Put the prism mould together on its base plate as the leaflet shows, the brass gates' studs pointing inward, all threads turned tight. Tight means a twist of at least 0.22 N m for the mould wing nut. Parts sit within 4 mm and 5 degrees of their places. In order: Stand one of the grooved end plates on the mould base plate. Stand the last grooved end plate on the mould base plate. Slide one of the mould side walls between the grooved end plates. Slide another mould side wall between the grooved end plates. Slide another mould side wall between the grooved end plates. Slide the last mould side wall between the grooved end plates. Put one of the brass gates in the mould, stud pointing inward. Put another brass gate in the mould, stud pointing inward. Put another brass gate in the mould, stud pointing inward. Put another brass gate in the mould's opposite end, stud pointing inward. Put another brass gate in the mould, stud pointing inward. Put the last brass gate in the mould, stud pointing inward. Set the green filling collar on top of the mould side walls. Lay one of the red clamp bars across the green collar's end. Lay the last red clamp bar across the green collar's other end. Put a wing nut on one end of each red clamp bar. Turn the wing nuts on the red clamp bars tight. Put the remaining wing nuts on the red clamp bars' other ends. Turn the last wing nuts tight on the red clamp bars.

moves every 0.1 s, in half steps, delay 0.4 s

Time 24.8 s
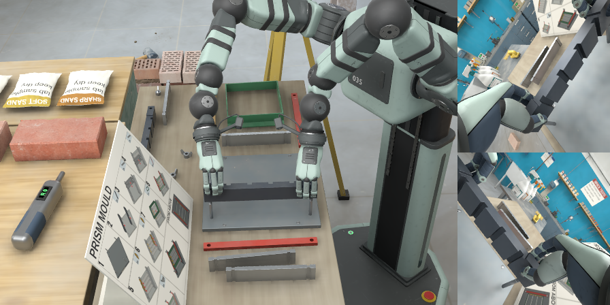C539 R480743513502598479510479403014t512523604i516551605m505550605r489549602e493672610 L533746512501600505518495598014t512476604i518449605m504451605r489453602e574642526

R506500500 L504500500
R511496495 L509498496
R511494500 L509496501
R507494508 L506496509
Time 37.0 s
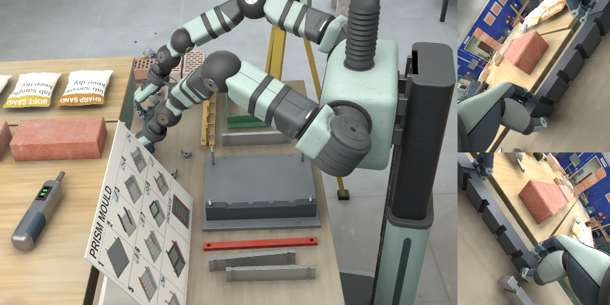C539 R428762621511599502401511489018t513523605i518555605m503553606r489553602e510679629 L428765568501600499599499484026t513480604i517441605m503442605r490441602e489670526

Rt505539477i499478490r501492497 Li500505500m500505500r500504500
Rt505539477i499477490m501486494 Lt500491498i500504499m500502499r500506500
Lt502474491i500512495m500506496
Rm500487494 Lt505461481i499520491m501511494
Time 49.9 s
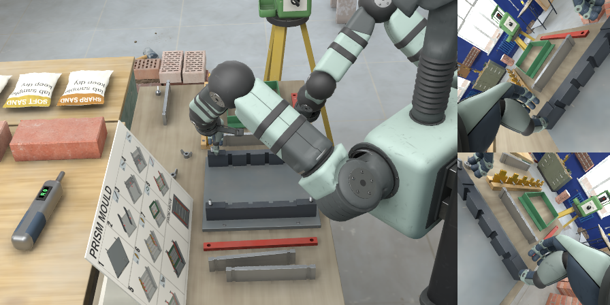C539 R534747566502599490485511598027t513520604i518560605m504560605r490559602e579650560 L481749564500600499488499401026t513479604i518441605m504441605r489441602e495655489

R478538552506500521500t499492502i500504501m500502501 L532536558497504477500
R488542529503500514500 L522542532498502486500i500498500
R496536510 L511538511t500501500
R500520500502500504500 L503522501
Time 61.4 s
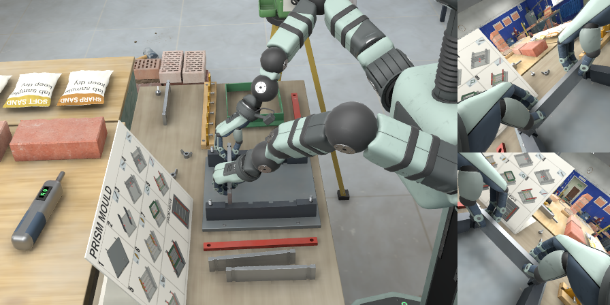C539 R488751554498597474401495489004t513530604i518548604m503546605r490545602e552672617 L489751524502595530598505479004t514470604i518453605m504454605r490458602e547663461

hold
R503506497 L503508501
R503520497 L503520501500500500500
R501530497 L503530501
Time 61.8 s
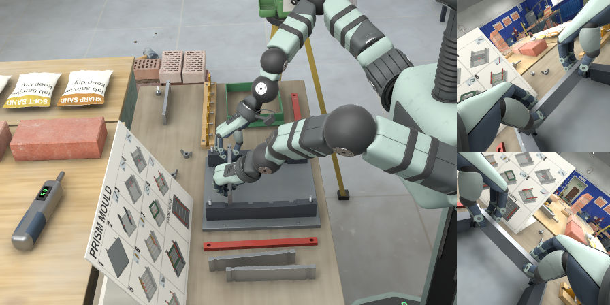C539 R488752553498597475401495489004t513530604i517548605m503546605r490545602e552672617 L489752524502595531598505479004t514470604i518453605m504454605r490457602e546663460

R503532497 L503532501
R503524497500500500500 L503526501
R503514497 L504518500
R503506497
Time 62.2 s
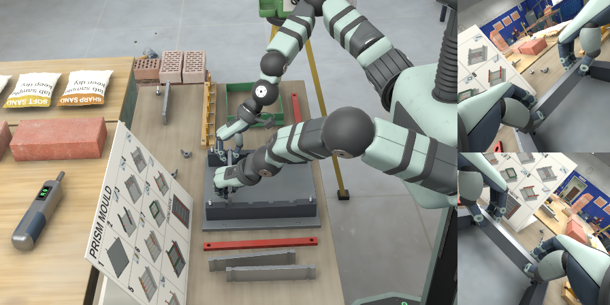C539 R488755553498597475401495489004t513530604i517548605m503546605r490545602e551673616 L489755524502595530598505479004t514470604i518453605m504454605r490457602e545665460

hold
hold
Rt502518493i500491497m501493497r500496498 L503500501t499482493i499512495m500504498r500503499
Rt501506498i500497499m500498499r500499499 Lt500494498i500504498m500501499r500501500
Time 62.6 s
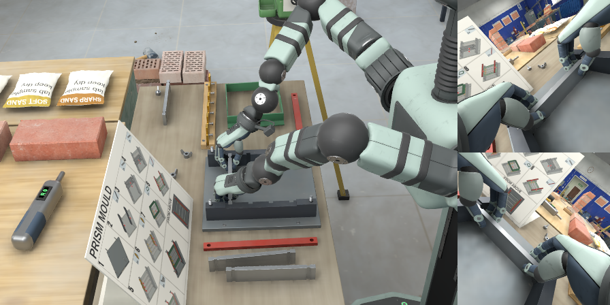C539 R488760554498597474401495489004t513530604i517548605m503546605r490545602e549675616 L489760524502595530598505479004t514470604i518452605m504454605r490457602e544669461

Rt500499500i500501500m500501500r500501500 Lt500501500i500499500m500499500r500499500
R502498495
Ri500501500m500501500r500501500 Li500499500m500499500r500499500
Rt501500500i500501500r500501500 Lt501500500m500499500r500499500
Rt500498500i500503500m500503500r500503500 Lt500502500i500497500m500497500r500497500
Rt500496500i500504500m500504500r500504500 Lt500504500i500496500m500496500r500496500
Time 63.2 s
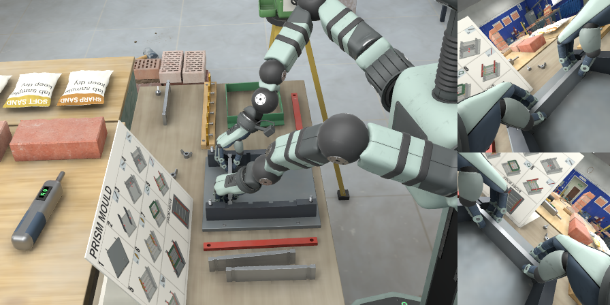C539 R488760553498597474401495489008t513528604i517549605m503548605r490546602e549675616 L489760524502595530598505479008t513472604i517451605m504453605r489456602e544669461

Ri500503500 Li500496500
Rt500499500i500501500m500503500r500505500 Lt500502500i500498500m500496500r500495500
Rt500499500i500501500m500503500r500505500 L501496497m500497500r500493500
Rt500497500i500503500m500504500r500506500 L503476497t499502500i500498500m500495500r500492500
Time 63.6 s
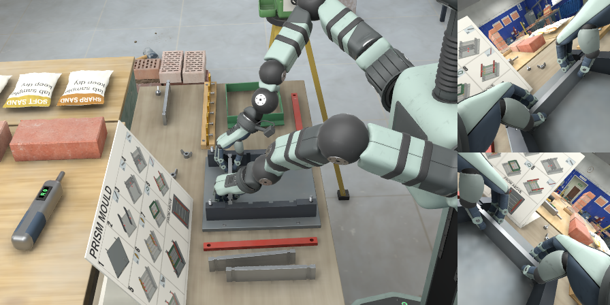C539 R488760553498597474401495489011t513527604i517551605m503549605r490548602e548675615 L489760525502595531598505479011t514473604i517449605m504451605r489454602e544669461

L503452497500498500500t499501500i500499500m500497500r500495500
Rt500498500 L507430491500494500500t499503500i500496500m500496500r500495500
Rm500501500 L514424481500486500500
L523446467501476497500
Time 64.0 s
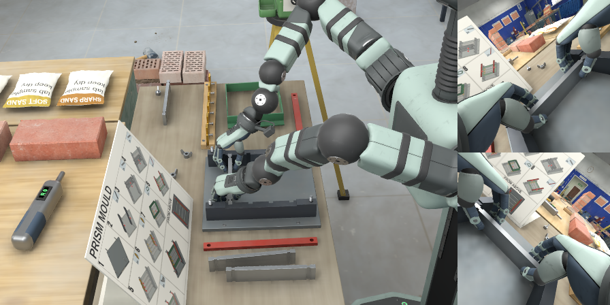C539 R488760553498597474401495489017t513524604i518554605m503554605r490554602e548675615 L489760525502595530598505479017t513476604i517446605m504447605r489448602e544669461

R504494498 L529478456501468497500
R502476499 L532496450499464498500
R501452497t500501500i500499500m500499500r500499500 L532500450499462498500
R504432488500494500500t500504500i500498500 L534500451500462500500
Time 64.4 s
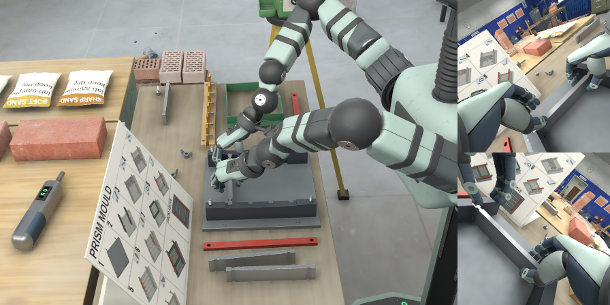C539 R488760553498597474401495489022t513522604i518556605m503556605r490557602e548675615 L491746522500595531599505486024t512478604i517442605m504442605r489442602e548660459

R506424472500486500500t500501500i500499500 L534498451500462500500
R506446450499474498500 L534498451499462498500
R505476433499466498500i500501500 L532500450501464497500
R505494427499462498500e461488464 L532502450501464497500
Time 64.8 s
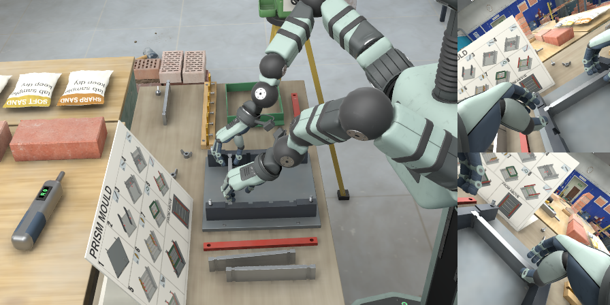C539 R488754553498597474401495489021t513522604i518556605m503556605r490556602e550673616 L496745511493595530599504513025t512479604i517442605m504442605r489441602e552654458

R505498427499462498500e459492463 L532502452499462498500
R507498426500464500500e458492456 L532500452499462498500
R508498425500462500500 L534498451499462498500
R508498425499462498500 L534500451502462499500
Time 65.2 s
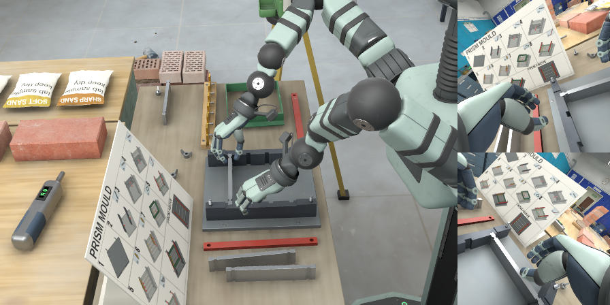C539 R489745544503596474404496473020t512523604i518555605m503555605r490556602e549666612 L502745502486595527593503537025t512479604i517442605m504442605r489441602e555650460

R507498426499462498500 L532500452500462500500
R507498426499464498500 L532500450499462498500
R507498428500464500500 L532500452499464498500
R507498426500462500500 L532500450501462497500
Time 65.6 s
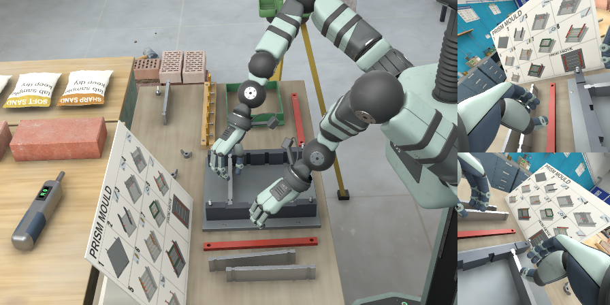C539 R490745527512596477417497444020t512523604i518556605m503555605r490556602e541664603 L509745491479595521577503564025t512479604i517442605m504442605r489441602e557648463

R508500425499462498500 L532500450501462497500
R508498425499462498500 L532500450501462497500
R507498428500464500500 L532502452500464500500
R507498428502464499500 L530510453500464500500
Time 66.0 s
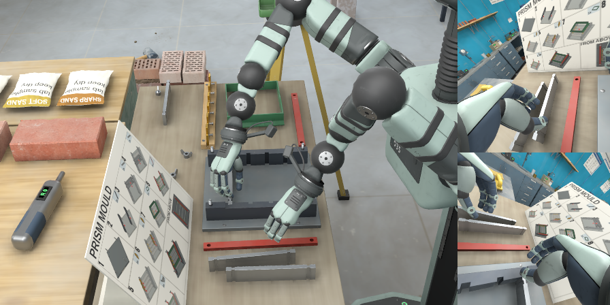C539 R491745512519596481435498424020t512523604i518556605m503555605r490556602e533662591 L515745480474595515557503582025t512479604i517442605m504442605r489441602e558647464

R509500427502464499500 L528522456499466498500
R508500425500462500500 L522534469501476497500
R507498426500462500500 L513538484500488500500
R507498428502464499500 L506526493500496500500
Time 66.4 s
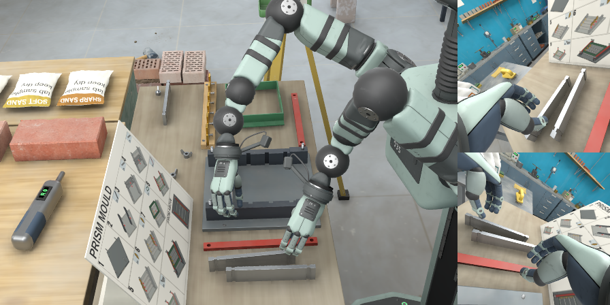C539 R492745496524596488458499409020t512523604i518556605m503555605r490556602e526663577 L521745470471595508532502595025t512479604i517442605m504442605r489441602e558647463

R509500427502464499500
R508510430500464500500
R508524436500468500500
R507536458500478500500
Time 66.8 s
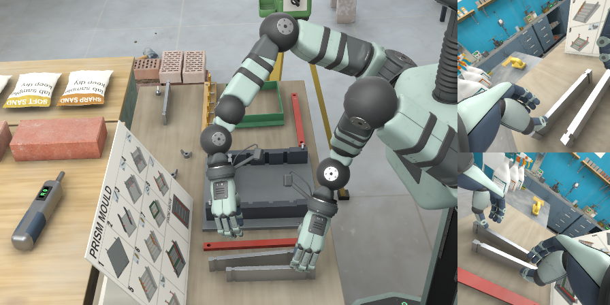C539 R493745481527596496485500401020t512523604i518556605m503555605r490556602e522666560 L524752464471596504518502598025t512479604i517442605m504442605r489441602e554651463

R505538481500490500500
R502524495
R503508501
hold
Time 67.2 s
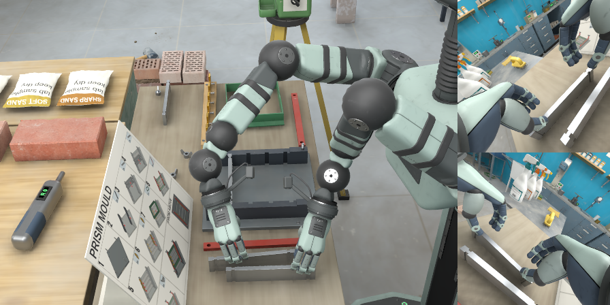C539 R494748467528596504510501400020t512523604i518556605m503555605r490556602e520674542 L525753464471596504518501598025t512479604i517442605m504442605r489441602e554652464

hold
hold
hold
L502500499
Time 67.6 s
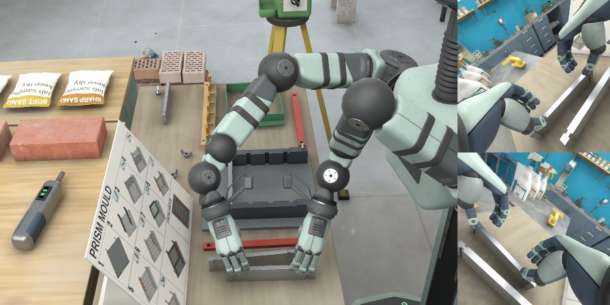C539 R494753466528596504512501401020t512523604i518556605m503555605r490556602e520679538 L524753464471596504518501598025t512479604i517442605m504442605r489441602e554652464

hold
L502500499
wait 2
R503518501500498500500 L505520502
R505536502498496501500 L506540504497498499500
R505542502 L503546503
R503534503 L501538502
R503520501 L503522501
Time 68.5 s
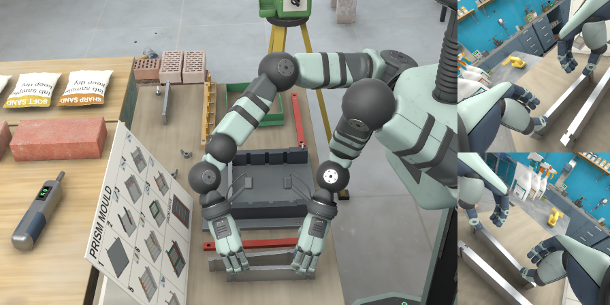C539 R494753466528596504512501401020t512523604i518556605m503555605r490556602e520679538 L524753464471596504518501598025t512479604i517442605m504442605r489441602e554652464

hold
hold
Rt500501500i500499500m500498500r500498500 Lt500498500i500502500m500501500r500502500
Rt500504500i500495500m500495500r500495500 Lt500495500i500505500m500505500r500505500
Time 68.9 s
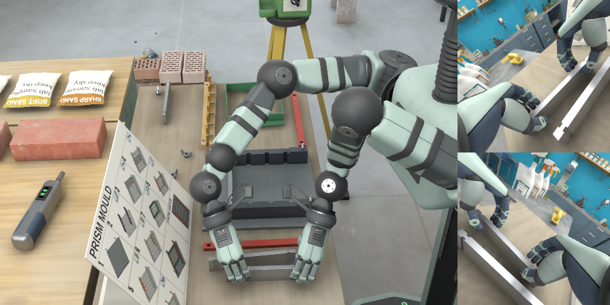C539 R494761466528596504514500401020t512523604i518556605m503555605r490556602e519684537 L525761464472596503517502599025t512479604i517442605m504442605r489441602e550659468

Rm500495500r500495500 Lr500505500
Rt500504500i500495500m500495500r500495500 Lt500496500i500505500m500505500r500505500
Rt500504500i500495500m500494500r500495500 Lt500496500i500505500m500505500r500505500
Ri500495500m500494500r500495500 Lt500496500i500505500m500505500r500505500
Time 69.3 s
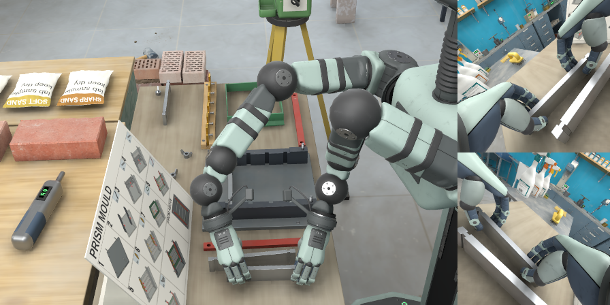C539 R495762466528596504514500401020t512523604i518556605m503555605r490556602e519685537 L525762464472596503517502599024t512479604i517442605m504442605r489442602e549660468

Rt500499500i500495500m500494500r500495500 Lt500496500i500505500m500505500r500506500
Rt500504499i500497499m501498499r500494500 Lt500501500i500506500m500505500r500506500
Rt502515495i499492496m501496497 Li500501500m500505500r500506500
Rt503525490i499488494m501495496 Lm500505500r500505500
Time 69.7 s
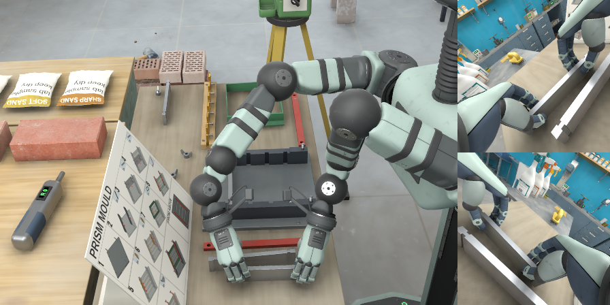C539 R494762466528596504514500401010t513527604i518550605m503549606r490549602e519685537 L525762464472596503517502599013t512474604i517448605m504448605r489448602e549660468

Rt503527488i499486494m500493496r501495498 Lt501493498i500505498m500501499r500505500
Lt502482494i499511496m500502497
Rr501494497 Lt503474489i499516493m500505496r501505498
Lt503473488i499516493m500507496
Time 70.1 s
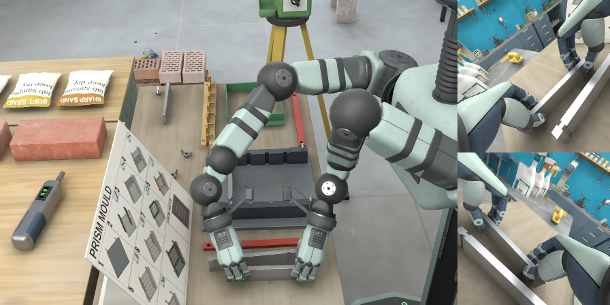C539 R495762466528596504514500401006t513528604i517547605m504546605r490543603e519685537 L525762464472596503517502599008t513474605i518452606m504454606r489455603e549660468

hold
Lt502475489i499516493m500506497r501506497
hold
hold
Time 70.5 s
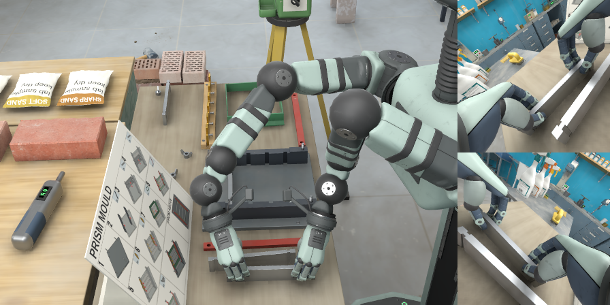C539 R495762466528596504514500401005t513529604i516547605m503545605r490543603e519685537 L525762464472596503517502599005t513471604i517453605m504455604r489457603e549660468

R503482501 L503484501e502492488
R503464501 L500464500e510476481
R504434498 L502434499e524452475
R505416502500502500500 L502414499501502502500
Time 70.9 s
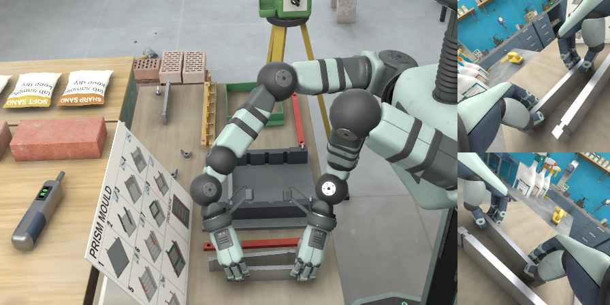C539 R495762466528596504514500401005t513529604i516547605m503545605r490543603e519685537 L525762464472596503517502599005t514471604i520454606m503455604r489458603e549660468

R499410513500512500500 L493408499499512503500
R491422525500524500500 L485420500498524501500
R484444535500532500500e505462554 L474442500498532501500
R483468537500536500500e502476558 L469464498498536501500t500474488i496517492m501504498
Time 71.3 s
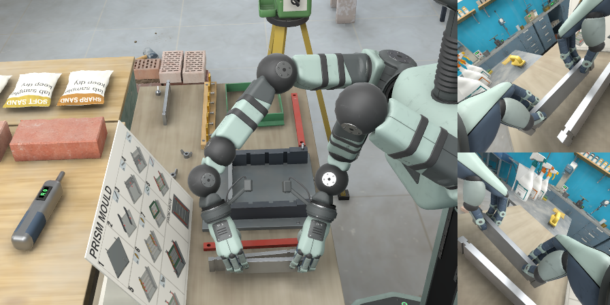C539 R494752466528596504514500401005t513529604i516547605m503545605r490543603e519680538 L525753464472596503517502599005t514472604i520454606m503456604r489458603e552655465

R484486539498538501500e502482558 L466480497499538503500
R487492538498538501500 L467488498499538503500
R489496537500538500500 L467492498499538503500
R491496536500538500500 L465492499499538503500r502506497
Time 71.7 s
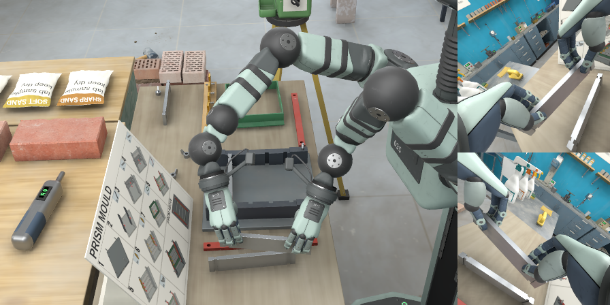C539 R492738472528596499496500400005t512529604i516547605m503545605r490543603e521669547 L521740464473596507534503594004t514472604i520454605m503456604r489458603e561643458

R493498535498538501500 L463494500499538503500
R492500533498536501500 L462496503499536503500r502507496
R494500533500536500500 L460496503500536504500e495520441
R496500532500538500500 L460494503500538504500
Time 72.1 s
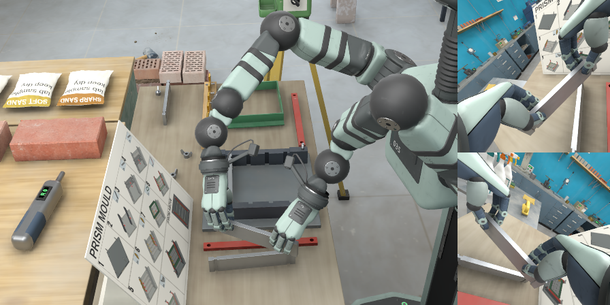C539 R488737479526596491472499404005t512529604i516547605m503545605r490543603e522665559 L515738464475596513556503583005t513472604i519454605m504455604r489458603e562642449

R497498529498538501500 L458494504499538503500
R497498529499536503500t502525489m501494498 L458494504499536503500
R496498528501536502500 L459494506500536504500
R497500525500534500500 L462496507500534504500
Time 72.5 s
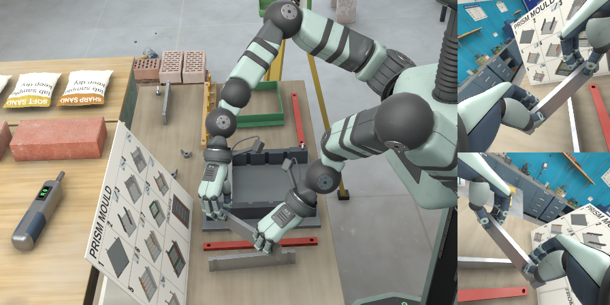C539 R485737486523596484447498415004t513529604i516547605m503545605r490542602e524662568 L507738465479596518576504565005t513472604i519455605m504455604r489458603e562644439

R499500520500528500500 L467496505501526502500
R500498515500520500500 L477496503501520502500
R501498508500512500500 L488494503m500503499r502509495
hold
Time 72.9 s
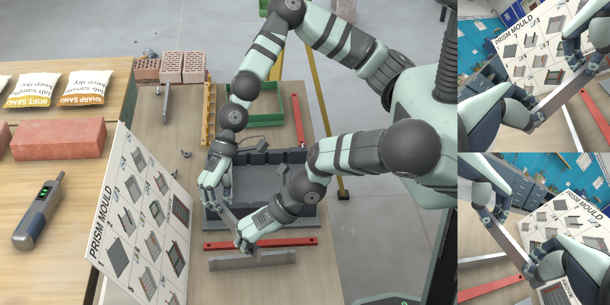C539 R484737492517596478426497432005t513529604i516547605m503545605r490542602e527659574 L499738466484596523591505541005t512472604i519455605m504455604r489457603e562648427

hold
hold
Rt500525489i501485493m501494497r500497498 B499500496
L503498501500500500500 B497500485
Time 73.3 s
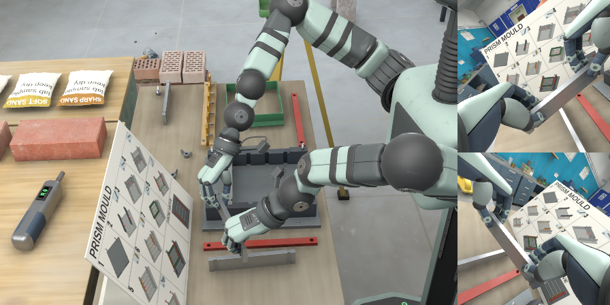C539 R483737495513596475417497445004t513530604i516548605m503545606r490541602e528658575 L493738467487596526596506527005t512472604i519455605m503455605r489457603e562651422

B495501470
Rt499525488i497487494 L504494505 B493501455
Lt503473488 B490501442
B488501433
B488502429
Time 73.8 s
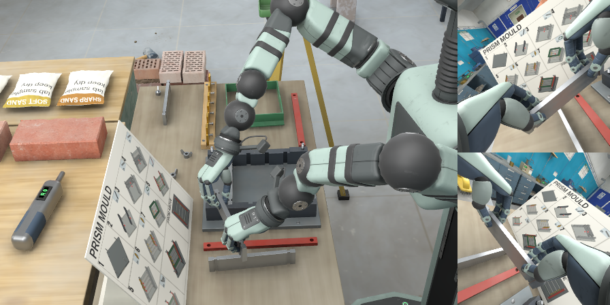C539 R483737497512596475415497447005t514529604i520548605m504545605r490541601e530658577 L493738469488596526597506525005t512472604i519456605m503455605r489457603e561651424

B488502430
B488502433
B490501441
Rt498525489i497485494r501498499 B492501451
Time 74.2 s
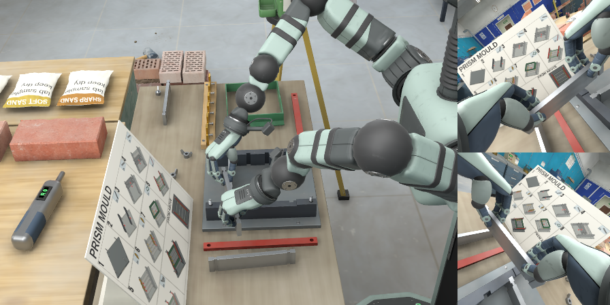C539 R487737520508596473408497461005t514529604i520548605m504545605r489541601e546658590 L492738490492596527599506509005t512473604i519456605m503455605r489457603e552651434

B494501466
B497501483
hold
hold
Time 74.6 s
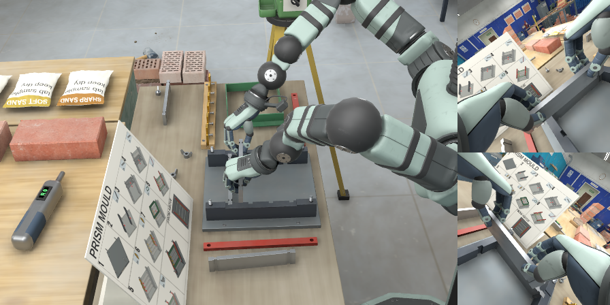C539 R497737545503596472402497480005t514529604i520548605m504545605r489541601e568658603 L496738515497596528599506489005t512473604i519456605m503455605r489457603e544651448

hold
hold
hold
R506508500505500502500t499525488i498485493m500494496r500499500 L506514498505500502500
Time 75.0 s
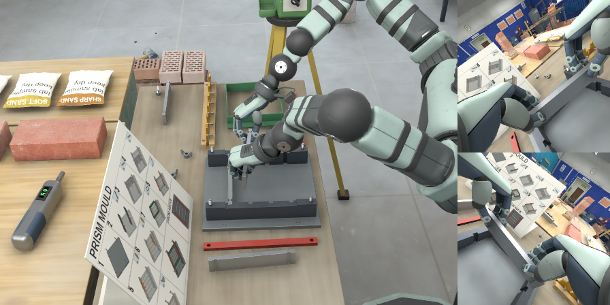C539 R501737553501596472401497486005t514529604i518548605m504545605r490541601e576658606 L498738523499596528598506483005t512473604i519456605m503455605r489457603e541651453

R506520498512500502500 L507532497512498502500
R506530493518498501500 L507548495518498501500
R506530493520498501500i501484493r501497499 L506552493518498501500
R507526495515498500500 L507540491513498501500
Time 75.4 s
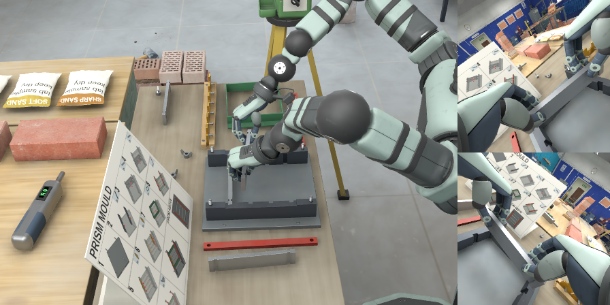C539 R500737553501596472401497486005t514529604i518548606m504545605r490541601e576658606 L498738523499596528598506483005t512473604i519456605m503455605r489457603e541651453

R506518498507500501500 L506524493507498501500
L506512498
R504500500
hold
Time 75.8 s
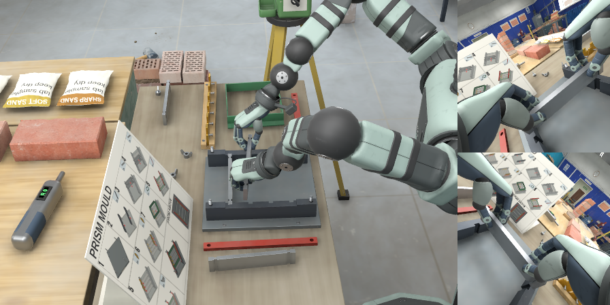C539 R501742553500598481401497485005t512530604i515548605m504546605r490542602e572658601 L499746523498593537598508484005t513472604i519455605m503455605r489457602e537659450

hold
R499496503497492499500 L509508501497494497500
R498498505495486498500 L513506505494488496500
R497500510493486499500 L516506508492486497500
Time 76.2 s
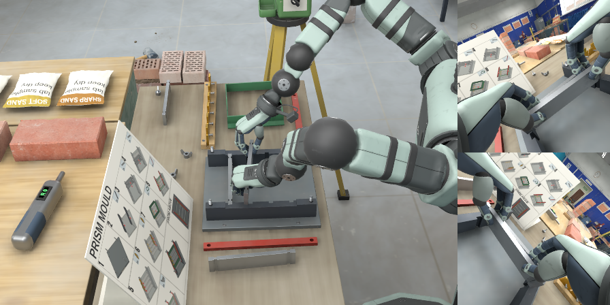C539 R502746553500599486401497485005t513530604i518548605m504545605r490542602e571658600 L499749523497591542598510485005t513472604i519456605m503455605r489457602e535661448

R497500510495486498500 L516504508494486496500
hold
Lt503473489i497517492r502509495
hold
